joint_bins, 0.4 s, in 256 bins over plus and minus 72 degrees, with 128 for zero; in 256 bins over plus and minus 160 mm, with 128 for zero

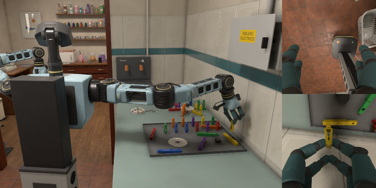R joints 90 112 -79 52 -101 75 101, 148 -863 145, 13 -38 -91, 95 32 0, 5, tips 19 -11 130, 19 11 131, -19 5 128, -19 -5 128. L joints 138 65 -118 113 114 -98 134, 406 282 226, 0 0 -100, 0 -100 0, 112, tips 19 66 131, 19 -66 131, -19 -66 131, -19 66 131. Torso joints 702. Base. Camera -920 -494 582, 95 10 -28, 10 -100 -1

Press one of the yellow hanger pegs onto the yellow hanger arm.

128 117 127 106 130 124 118 0 128 133 124 128 121 117 128 121 118 128 135 118 128 128 128 128 128 128 128 255 128 128 128 128 128 128 128 128 128 128 128 128 128 128 128 128
